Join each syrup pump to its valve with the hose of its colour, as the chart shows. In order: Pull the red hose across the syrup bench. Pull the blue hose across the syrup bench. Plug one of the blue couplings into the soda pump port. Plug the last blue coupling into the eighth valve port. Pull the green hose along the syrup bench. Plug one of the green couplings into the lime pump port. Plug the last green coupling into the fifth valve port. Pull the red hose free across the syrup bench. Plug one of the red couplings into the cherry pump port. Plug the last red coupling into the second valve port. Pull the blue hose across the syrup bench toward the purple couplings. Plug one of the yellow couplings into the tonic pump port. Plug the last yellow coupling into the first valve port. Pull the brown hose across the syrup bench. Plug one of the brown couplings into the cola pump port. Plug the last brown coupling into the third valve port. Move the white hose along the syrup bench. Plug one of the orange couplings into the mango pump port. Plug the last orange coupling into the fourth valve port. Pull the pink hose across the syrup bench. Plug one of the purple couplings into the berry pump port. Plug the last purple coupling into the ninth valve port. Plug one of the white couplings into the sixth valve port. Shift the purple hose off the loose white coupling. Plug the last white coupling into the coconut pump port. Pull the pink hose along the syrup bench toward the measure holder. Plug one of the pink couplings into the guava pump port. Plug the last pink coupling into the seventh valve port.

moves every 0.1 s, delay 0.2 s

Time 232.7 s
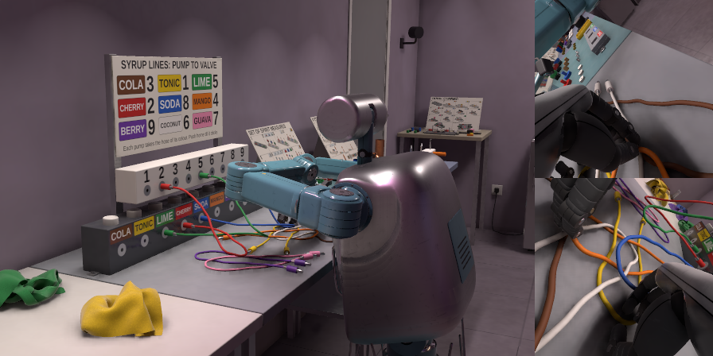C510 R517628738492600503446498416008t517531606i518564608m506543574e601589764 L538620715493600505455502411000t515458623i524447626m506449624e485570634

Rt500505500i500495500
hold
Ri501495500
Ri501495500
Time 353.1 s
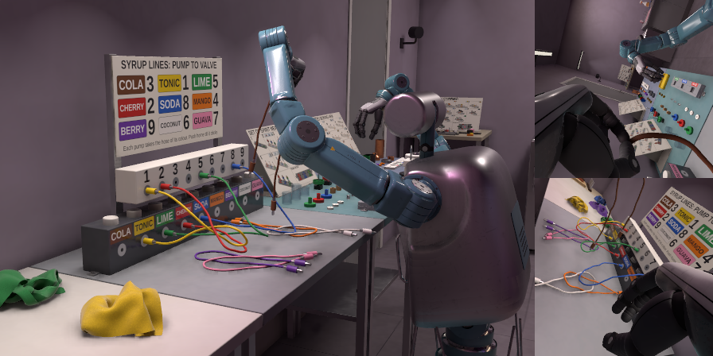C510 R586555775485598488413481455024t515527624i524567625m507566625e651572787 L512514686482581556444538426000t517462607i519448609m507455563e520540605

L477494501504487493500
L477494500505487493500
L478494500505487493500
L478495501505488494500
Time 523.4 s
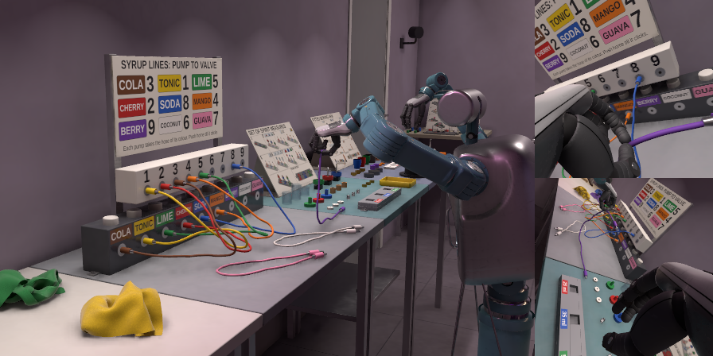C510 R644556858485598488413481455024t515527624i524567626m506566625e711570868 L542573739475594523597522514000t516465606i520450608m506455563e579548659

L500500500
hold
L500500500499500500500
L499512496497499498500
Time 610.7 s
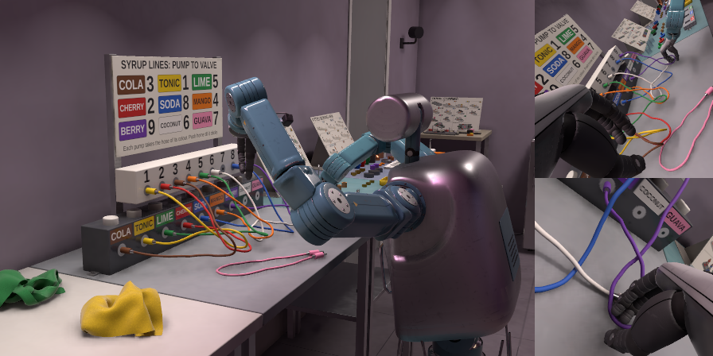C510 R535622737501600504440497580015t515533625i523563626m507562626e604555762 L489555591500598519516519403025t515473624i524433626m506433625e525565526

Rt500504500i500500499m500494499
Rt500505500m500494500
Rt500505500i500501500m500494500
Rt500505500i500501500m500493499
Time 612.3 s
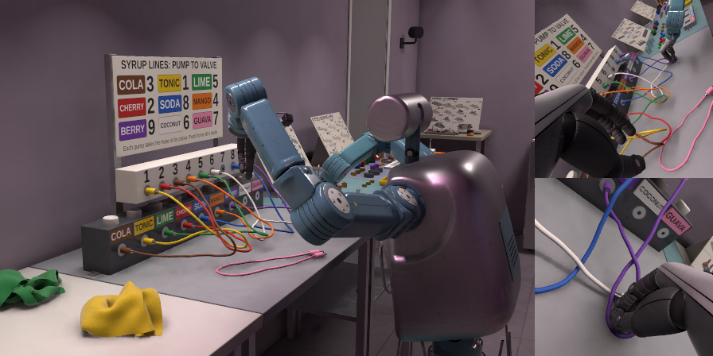C510 R535622737501600504440497580000t517549624i523556625m507549627e604555762 L489555591500598519516519403025t515473624i524433626m506433625e525565526

hold
hold
Rt501521490i498491497m498487492
Rt500504497i499499499m499499496
Rt499485501i500508501m500512499
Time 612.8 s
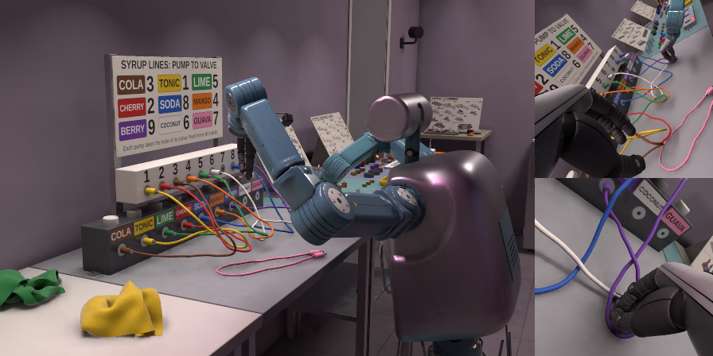C510 R535622737501600504440497580000t517549624i524555624m507549627e604555762 L489555591500598519516519403025t515473624i524433626m506433625e525565526

Rt499480501i501511501m500515499
Rt499479502i500511501m500516500
Rt499488500i500508500m500513499
Ri500505500
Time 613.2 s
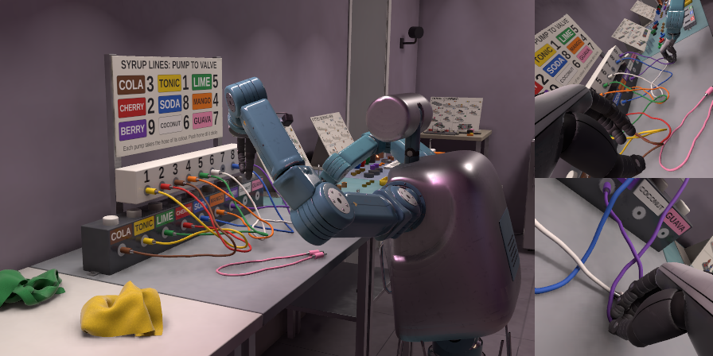C510 R535622737501600504440497580012t516535624i524564625m506561625e604555762 L489555591500598519516519403025t515473624i524433626m506433625e525565526

Rm500505500
Rm500502500
Ri500500501m500500501
R500494500500500499500m500498501
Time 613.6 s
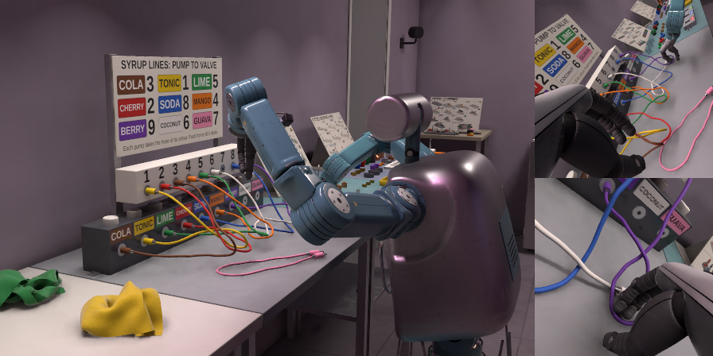C510 R535622737501600504440497580028t515528624i524569625m506572624e604555762 L489555591500598519516519403025t515473624i524433626m506433625e525565526

R501484499i500499500
R501476499i500498499m500496500
R501473499i500497500
R500478500i500498500
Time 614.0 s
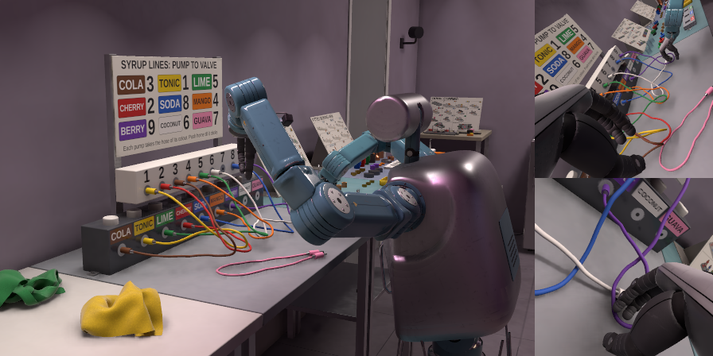C510 R536618737501600504440498580027t515527624i524569626m506570625e605553761 L489555591500598519516519403025t515473624i524433626m506433625e525565526

R500489500m500499500
hold
hold
hold
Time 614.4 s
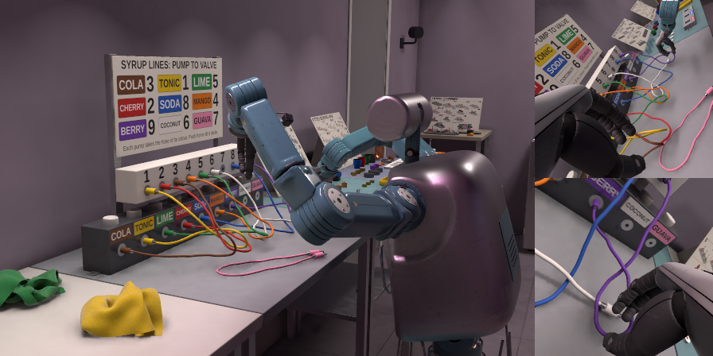C510 R536610737501600504440498580024t515527624i524566625m506567625e606551761 L489555591500598519516519403025t515473624i524433626m506433625e525565526

hold
hold
hold
hold
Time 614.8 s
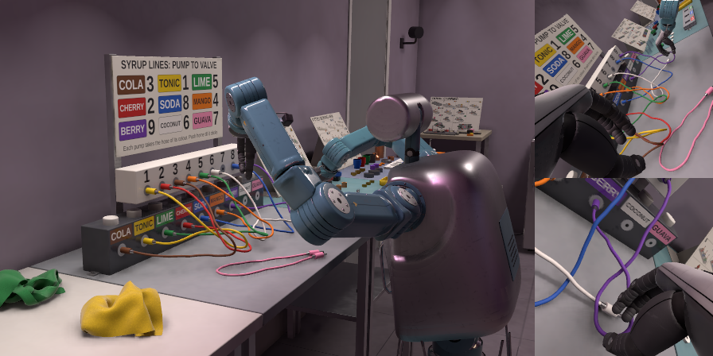C510 R536610737502600504440498580024t515527624i524566625m506567625e606551761 L489555591500598519516519403025t515473624i524433626m506433625e525565526

R501485501
R501472505499498500500e512489498
R501474518499492501500
R502485532499486501500
R502495540498482501500
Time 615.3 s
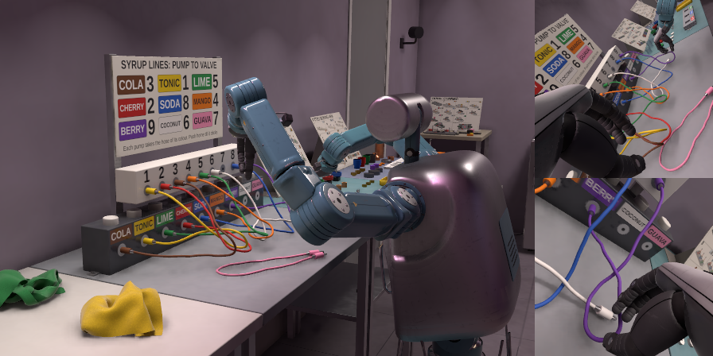C510 R536603738501600503438498578024t515527624i524566625m506567625e612549761 L489555591500598519516519403025t515473624i524433626m506433625e525565526

R502502540498482501500
R501513532499485501500
R500524522499489501500
R500532510
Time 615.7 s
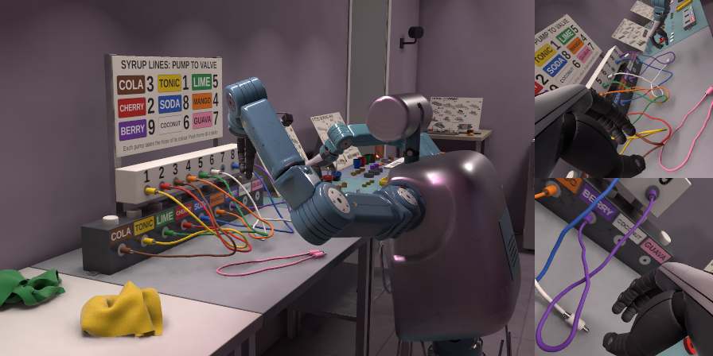C510 R536602754499600501421499561024t515527624i524566625m506567625e626559766 L489555591500598519516519403025t515473624i524433626m506433625e525565526

R499533500e501509502
R495526492e492502501
R492515488e487499500
R491507486e486495499
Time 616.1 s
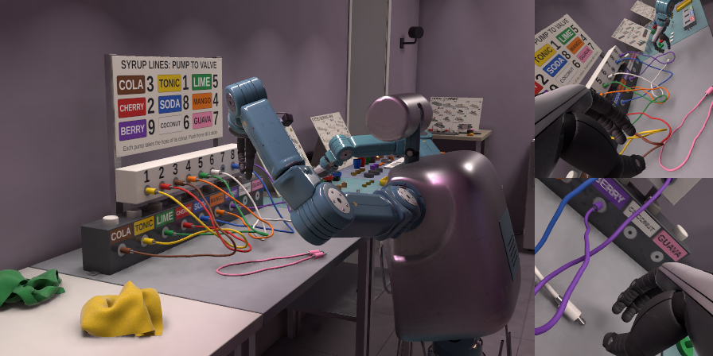C510 R536615757499600500416499555024t515527624i524566625m506567625e626563767 L489555591500598519516519403025t515473624i524433626m506433625e525565526

R491502486e486495499
R491499487e485496498
R492500487e486496498
R491499487e486496498
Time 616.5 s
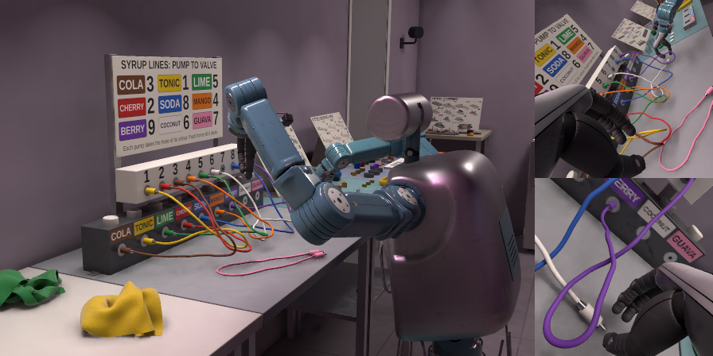C510 R532617751499600500417499555024t515527624i524566625m506567625e620561766 L489555591500598519516519403025t515473624i524433626m506433625e525565526

R492499487e488495498
R495500492
hold
hold
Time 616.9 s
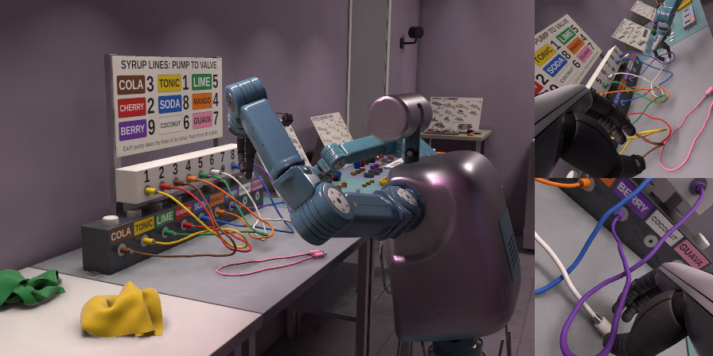C510 R529617746499600500416499555024t515527624i524566625m506567625e615560766 L489555591500598519516519403025t515473624i524433626m506433625e525565526

hold
hold
hold
R500506501501500500500
R500513502502501500500
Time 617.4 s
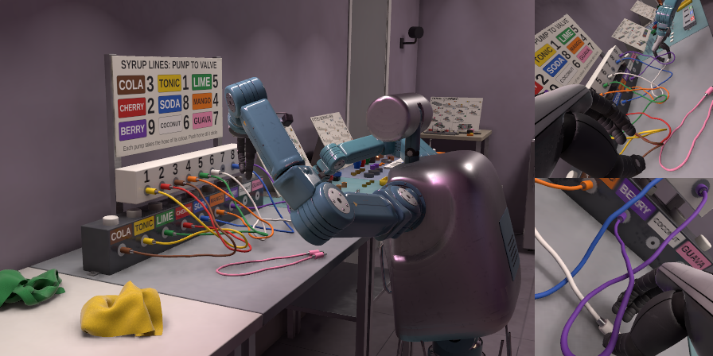C510 R529617746499600500417499555024t515527624i524566625m506567625e615560766 L489555591500598519516519403025t515473624i524433626m506433625e525565526

R500514502
R500510501
R500505500
hold
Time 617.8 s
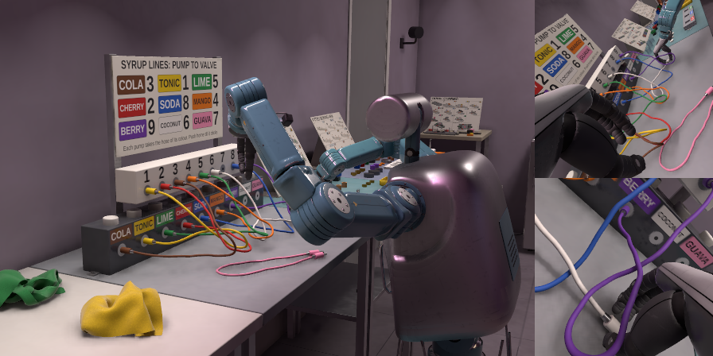C510 R529622747499600502417498556024t515527624i524566625m506567625e614562766 L489555591500598519516519403025t515473624i524433626m506433625e525565526

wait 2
R500501500t500504500i500495500m500495500
R500502500
Ri500495500m500495500
Rt500503500i500495500m500495500
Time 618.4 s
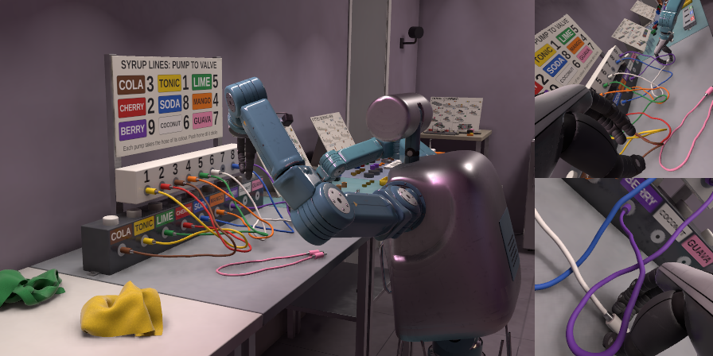C510 R529623747499600502417498556020t515529624i524564626m506564625e614562766 L489555591500598519516519403025t515473624i524433626m506433625e525565526

Rt500503500i500495500m500495500
Rt500499500i500494500m500495500
Rt500506499i499496499m500497499
Rt502518495i498491497m500492496
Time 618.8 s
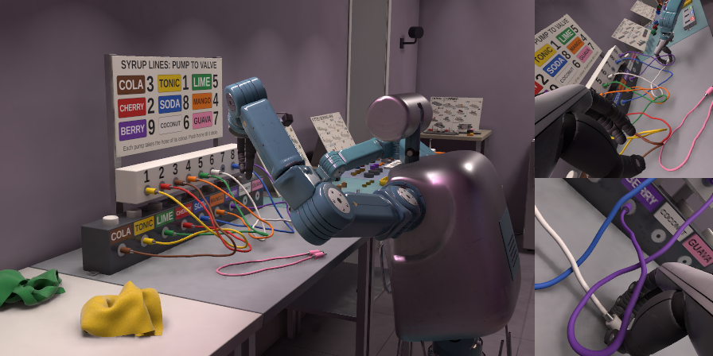C510 R529623747499600502417498556013t515531624i524559626m506559626e614562766 L489555591500598519516519403025t515473624i524433626m506433625e525565526

Rt503529489i497487494m499488493
Rt503530488i497485494m499486493
hold
hold
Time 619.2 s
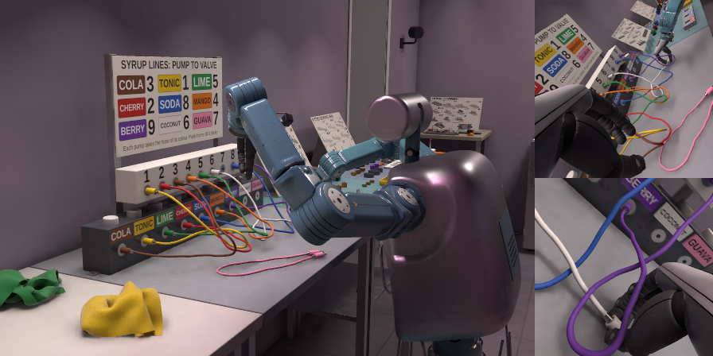C510 R529623747499600502417498556010t515532624i523557626m506558625e614562766 L489555591500598519516519403025t515473624i524433626m506433625e525565526

R502491505501495501500
R505483510502490501500
R509483515503486502500
R510489517503483503500
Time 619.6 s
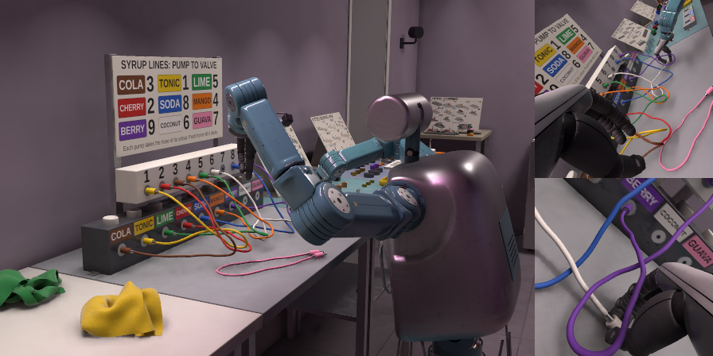C510 R529621748498600503414497552010t515533624i523557626m506558625e618562766 L489555591500598519516519403025t515473624i524433626m506433625e525565526

R509492517503482503500
R507493515503482503500
R505494512503481503500
R503495511503481504500
